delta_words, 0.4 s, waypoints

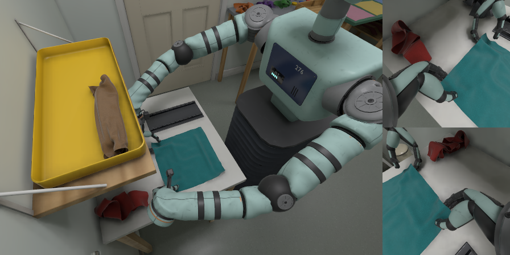R -129 682 412, 73 68 -2, -53 55 -65, 31, tips 13 18 104, 18 61 105, 3 61 105. L -51 683 236, 48 70 53, 84 -54 -4, 31, tips 13 -18 105, 17 -60 105, 4 -62 105. Base. Camera 709, 2 80 59, 100 -3 0

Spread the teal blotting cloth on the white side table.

R left 3 up 3 away 1 tipaway 0 open 2t500500500i500500500m499504500 L left 1 up 3 near 2 tipaway 0 open 1t500500500i500500500m500499500 B500500500
